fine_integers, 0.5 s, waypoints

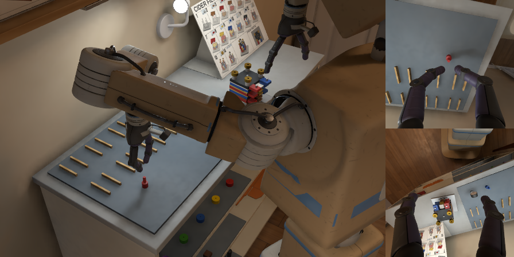R 387 -134 267, 0 0 -100, 0 100 0, 126, tips 0 -74 146, 0 74 147. L 387 349 102, 0 0 -100, -58 81 0, 19, tips 0 18 146, 0 -17 147. Base. Camera -386 669 871, 67 -41 -62, -53 -85 0
38698,-13372,26693,-4,-31393,32,12610,0,-7439,14612,0,7365,14673,38732,34915,10177,-9560,29903,-2,1859,0,1790,14604,0,-1729,14663,0,0,0

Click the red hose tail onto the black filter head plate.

38727,-13330,26685,-3,-31393,35,12610,0,-7436,14613,0,7360,14675,39028,34723,3998,-9560,29924,4,1846,0,1811,14610,0,-1747,14702,0,0,0
